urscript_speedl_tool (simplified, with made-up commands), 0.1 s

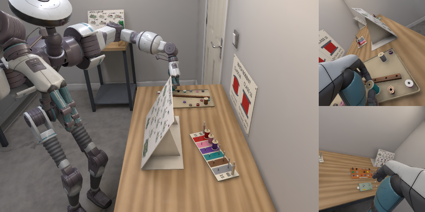R -295 374 576, 0 100 0, 77 0 -64, 119, tips 21 -14 152, 30 130 154, 6 130 155. L 65 795 1496, 2 100 -6, -23 6 97, 10, tips 24 -36 133, 26 -78 135, 9 -54 87. Base. Camera 1643, -2 53 85, 100 4 0

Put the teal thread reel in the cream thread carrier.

right: speedl(in_tool([0.000, 0.000, 0.000, 0.00, 0.00, 0.00]), a=5)
right: rq_move(0)
right: set_thumb([0.000, 0.000, 0.000])
right: set_index([0.000, 0.000, 0.000])
right: set_middle([0.000, 0.000, 0.000])
left: speedl(in_tool([-0.090, -0.185, -0.053, -0.04, 0.05, -0.25]), a=5)
left: rq_move(255)
left: set_thumb([0.000, 0.000, 0.000])
left: set_index([0.000, 0.000, 0.000])
left: set_middle([0.000, -0.004, -0.025])
set_base([0.000, 0.000, 0.00])
